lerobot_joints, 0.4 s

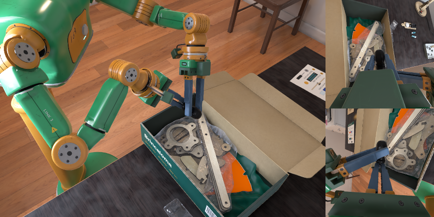R joints 36 34 -41 129 -142 86 103, 413 -55 172, 56 37 -75, -47 -60 -65, 6. L joints 65 3 -48 62 70 -80 3, 451 -82 174, 8 -60 -80, -68 -62 40, 29. Torso joints 780. Camera 435 -583 757, -9 65 -76, 99 14 1
{"right_j1.pos": 36.2, "right_j2.pos": 34.0, "right_j3.pos": -41.0, "right_j4.pos": 128.8, "right_j5.pos": -141.8, "right_j6.pos": 85.9, "right_j7.pos": 103.2, "right_grip.pos": 7, "left_j1.pos": 64.7, "left_j2.pos": 2.6, "left_j3.pos": -48.2, "left_j4.pos": 62.3, "left_j5.pos": 69.5, "left_j6.pos": -79.6, "left_j7.pos": 2.9, "left_grip.pos": 37, "t1.pos": 779.9}

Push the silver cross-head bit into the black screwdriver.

{"right_j1.pos": 35.9, "right_j2.pos": 33.2, "right_j3.pos": -41.9, "right_j4.pos": 130.1, "right_j5.pos": -144.1, "right_j6.pos": 87.1, "right_j7.pos": 104.6, "right_grip.pos": 0, "left_j1.pos": 64.7, "left_j2.pos": 2.8, "left_j3.pos": -48.3, "left_j4.pos": 62.7, "left_j5.pos": 69.7, "left_j6.pos": -80.2, "left_j7.pos": 3.3, "left_grip.pos": 0, "t1.pos": 779.9}
